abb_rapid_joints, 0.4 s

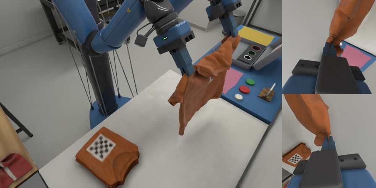R joints -16 19 121 -11 -99 -80, 601 -113 428, 67 0 -74, 74 -1 67, 4. L joints -7 18 123 -5 -99 -85, 603 167 429, 67 0 -74, -74 0 -67, 3. Torso joints 845. Base. Camera 761 -463 738, -47 47 -75, 72 70 0
T_ROB_R: MoveAbsJ [-15.5,18.7,120.8,-10.6,-98.6,-79.6], vmax, fine, tool0;
T_ROB_R: g_MoveTo 3.6;
T_ROB_L: MoveAbsJ [-7.3,17.6,122.7,-4.7,-98.5,-85.5], vmax, fine, tool0;
T_ROB_L: g_MoveTo 3.2;
Set_torso [845.0];
Set_base [0.0,0.0,0.0];

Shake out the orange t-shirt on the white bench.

T_ROB_R: MoveAbsJ [-15.6,18.7,120.8,-10.7,-98.6,-79.6], vmax, fine, tool0;
T_ROB_R: g_MoveTo 5.8;
T_ROB_L: MoveAbsJ [-7.3,17.6,122.7,-4.7,-98.4,-85.5], vmax, fine, tool0;
T_ROB_L: g_MoveTo 0.0;
Set_base [0.0,0.1,0.0];
